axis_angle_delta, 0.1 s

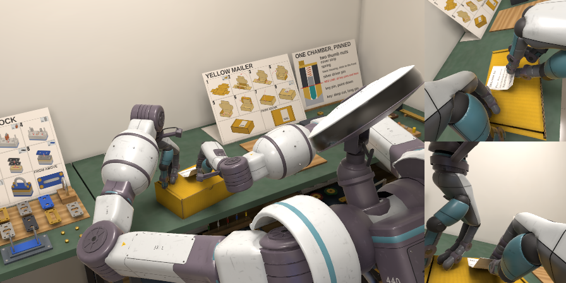R 790 55 1005, 66 8 -75, 73 -32 61, 0, tips 21 49 153, 25 64 155, 9 56 78. L 815 163 979, -19 19 -96, -69 67 27, 29, tips 21 -33 153, 30 -81 154, 6 -83 154. Base. Camera -561 690 1849, 80 -40 -45, -47 -88 -5

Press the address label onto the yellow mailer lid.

right position: 0.9 0.3 1.8; rotation: -0.67 0.74 0.04 0.1; gripper: 0.0; thumb: 0.8 1.2 -0.4; index: 0.1 -1.1 -0.3; middle: 0.0 0.0 0.0
left position: 0.0 0.1 -0.5; rotation: 0.66 0.67 -0.35 0.5; gripper: 3.0; thumb: 0.0 0.0 0.0; index: 0.0 -0.3 0.0; middle: 0.0 0.0 0.0
base: 0.0 0.0 0.0
